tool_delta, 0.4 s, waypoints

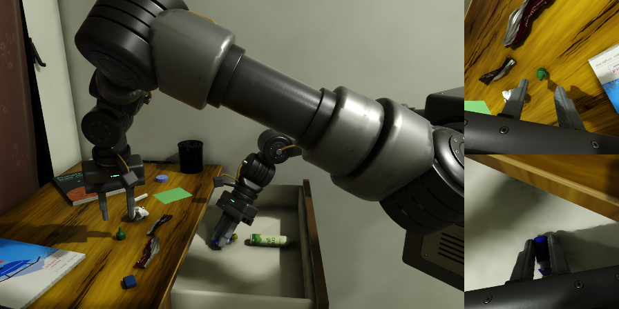R -43 524 852, -50 80 -34, -55 1 83, 20. L -243 360 702, -9 97 22, -93 0 -38, 40. Camera 544, 0 32 95, 100 2 0

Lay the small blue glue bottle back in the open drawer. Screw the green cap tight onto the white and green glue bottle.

R499500503500500500480 L500500500
